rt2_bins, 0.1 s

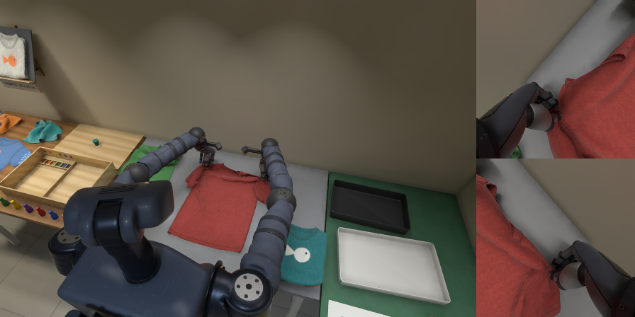R 698 -142 26, -40 -7 -91, 90 16 -41, 0, tips 16 43 123, 21 57 126, 4 53 125, -13 49 122, -28 50 109. L 697 137 26, -37 7 -93, -91 15 37, 0, tips 17 -44 122, 21 -58 126, 4 -52 124, -12 -50 122, -28 -52 110. Base. Camera -121 -270 1020, 66 20 -72, 27 -96 -2

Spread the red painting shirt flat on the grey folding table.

0 128 128 128 128 128 128 209 127 118 130 128 137 129 128 134 128 128 136 128 129 133 127 128 128 128 128 128 128 209 128 138 130 128 120 129 128 123 129 128 124 128 129 122 128 128 128 128
